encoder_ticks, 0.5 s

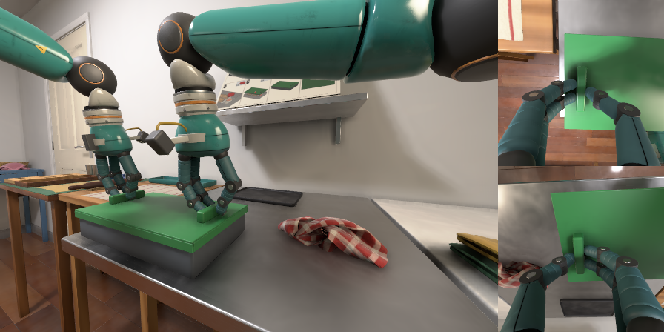R joints 121 4 -67 78 75 -99 7, 407 207 74, 20 0 -98, -1 100 -1, 12, tips 0 -17 145, 12 12 146, -12 12 146. L joints 79 123 -62 124 -77 61 -64, 404 440 75, 20 0 -98, -1 -100 0, 12, tips 0 15 145, 12 -14 146, -12 -14 147. Torso joints 371. Base. Head 24 4. Camera 177 37 160, 91 40 -7, 40 -92 0
3423,2093,1281,2939,2906,922,2133,12,0,-17,145,12,12,146,-12,12,146,2952,3451,1340,3463,1168,2737,1316,12,0,15,145,12,-14,146,-12,-14,147,371,0,0,2048,2318,2093

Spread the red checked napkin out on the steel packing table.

3461,2113,1300,2946,2947,904,2149,42,0,-30,145,12,29,146,-12,29,146,2976,3459,1389,3455,1205,2801,1331,42,0,31,145,12,-29,146,-12,-29,147,370,0,0,2048,2318,2094
